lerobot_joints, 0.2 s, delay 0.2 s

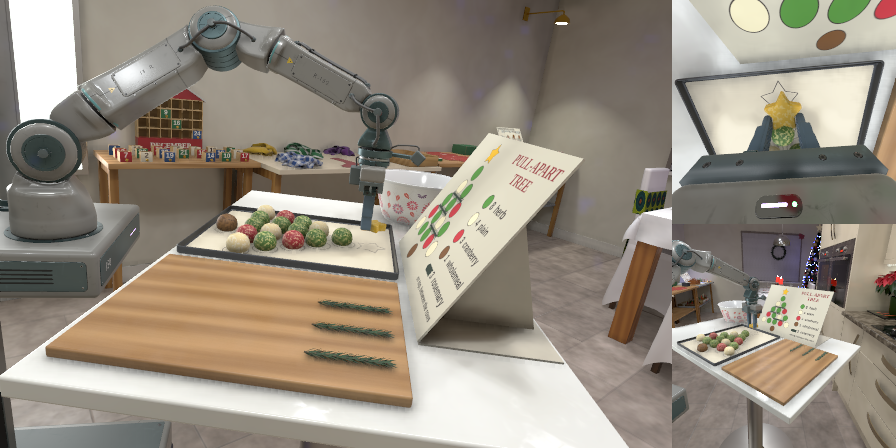R joints -12 48 -34 73 27 67 -7, 674 -75 61, 0 -1 -100, -28 -96 1, 33. Torso joints 507. Base. Camera 411 -912 303, 22 93 -28, 97 -20 10
{"j1.pos": -12.4, "j2.pos": 47.8, "j3.pos": -34.4, "j4.pos": 73.0, "j5.pos": 26.6, "j6.pos": 67.2, "j7.pos": -7.1, "grip.pos": 30, "t1.pos": 506.9, "forward.pos": 0.0, "left.pos": 0.0, "turn_left.pos": 0.0}

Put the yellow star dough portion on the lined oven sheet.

{"j1.pos": -12.7, "j2.pos": 48.2, "j3.pos": -34.1, "j4.pos": 73.0, "j5.pos": 26.8, "j6.pos": 66.7, "j7.pos": -6.7, "grip.pos": 30, "t1.pos": 506.9, "forward.pos": 0.0, "left.pos": 0.0, "turn_left.pos": 0.0}
